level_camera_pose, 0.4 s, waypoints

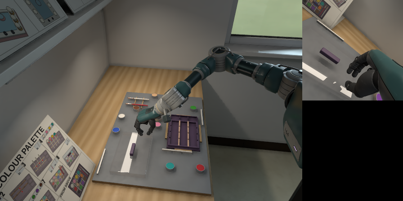R -21 705 758, -5 100 3, -99 -6 10, 15, tips 15 32 124, 24 61 125, 6 62 125, -10 40 66, -21 39 59. Base. Camera 798, 1 57 82, 100 -1 0
R495676440495600503401494510015t500500500i500500500m500500500r500500500l500500500 B500500500

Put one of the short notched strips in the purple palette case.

R459679419492600501401492508015
